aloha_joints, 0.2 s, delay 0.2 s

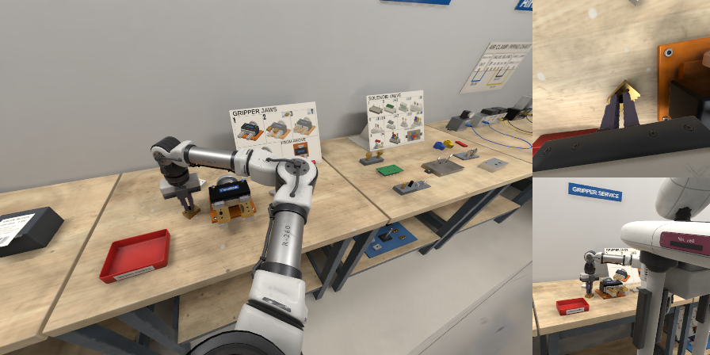R joints 44 100 -88 97 -79 90 -126, 761 51 914, 0 1 -100, 0 -100 -1, 9. Torso joints 580. Base. Camera 250 -33 1385, 73 -31 -61, -39 -92 0
[0.766, 1.753, -1.535, 1.700, -1.386, 1.576, -2.200, 0.08, 0.580, 0.000, 0.000, 0.000]

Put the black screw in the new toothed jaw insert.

[0.766, 1.751, -1.537, 1.701, -1.388, 1.574, -2.200, 0.21, 0.580, 0.000, 0.000, 0.000]
